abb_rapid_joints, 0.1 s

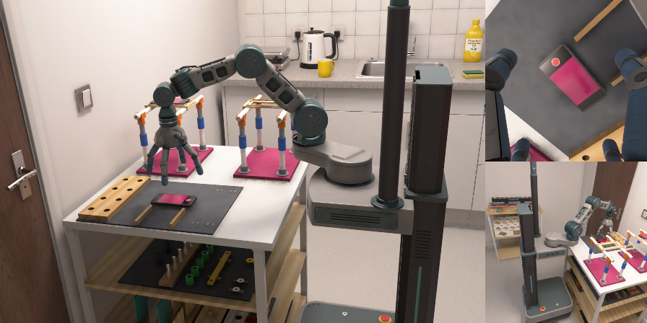R joints 31 -49 35 80 0 65 14, 634 54 928, -1 0 -100, 100 6 -1, 160, tips 0 -90 157, 90 0 158, 0 91 158, -90 0 158. Torso joints 575. Base. Camera -64 1465 1578, 28 -88 -38, -96 -28 -6
MoveAbsJ [30.9,-48.9,35.3,80.0,0.3,65.1,14.3], vmax, fine, tool0;
g_MoveTo 160.4;
Set_thumb [0.0,-90.1,157.2];
Set_index [90.2,0.0,157.7];
Set_middle [0.0,90.5,157.7];
Set_ring [-89.8,0.0,157.7];
Set_torso [574.7];
Set_base [0.0,0.0,0.0];

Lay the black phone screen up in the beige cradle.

MoveAbsJ [29.6,-48.0,38.8,79.7,0.0,61.4,17.0], vmax, fine, tool0;
Set_thumb [0.0,-90.0,157.5];
Set_index [90.5,0.0,157.8];
Set_middle [0.0,90.4,157.8];
Set_ring [-90.4,0.0,157.9];
